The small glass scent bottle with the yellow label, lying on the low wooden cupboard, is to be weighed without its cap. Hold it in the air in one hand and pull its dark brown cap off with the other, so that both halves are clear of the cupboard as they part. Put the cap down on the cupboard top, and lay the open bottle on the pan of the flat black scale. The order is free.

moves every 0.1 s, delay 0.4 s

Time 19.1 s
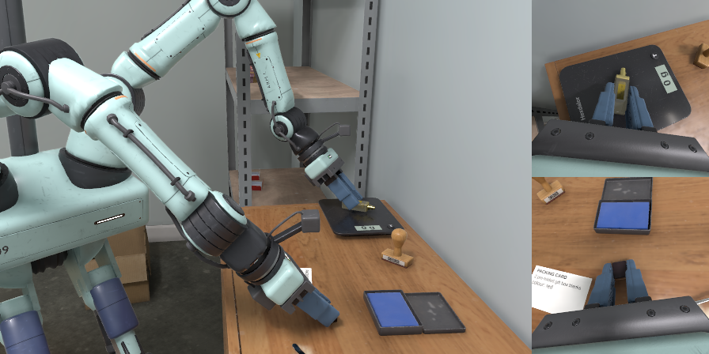C519 R520608398567571521530500405020e424523406 L548604493564571472460501408021e479493510

hold
hold
hold
R500500500500500500537 L500502500500500501537
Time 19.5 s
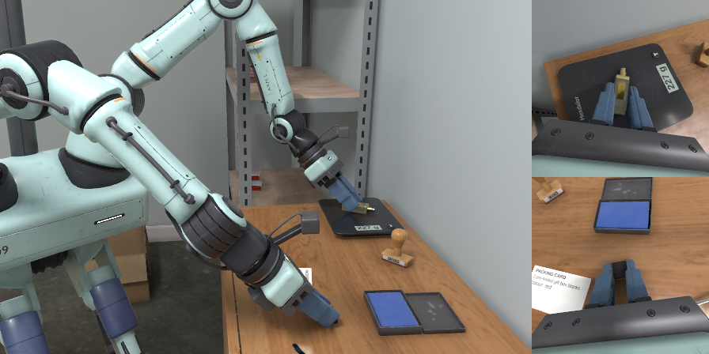C519 R521609398567571521530499405020e424523406 L548604493565571472460501408021e479494510

hold
hold
hold
hold
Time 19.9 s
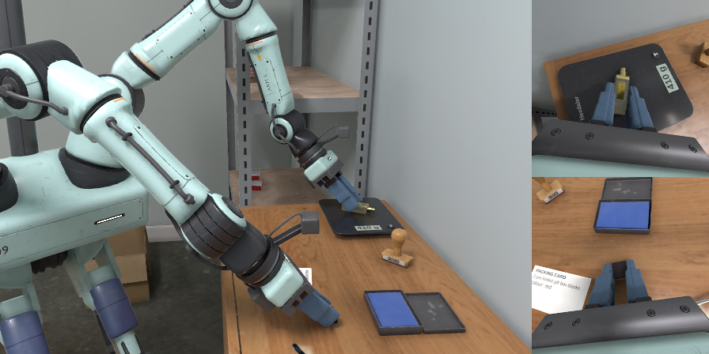C519 R520609398567571521530499405020e423523406 L548604493565571472460501408021e479494510

R499498500 L500497500
R498495500500500501500 L498493501
R495486499 L495484502
R491477498 L492475504
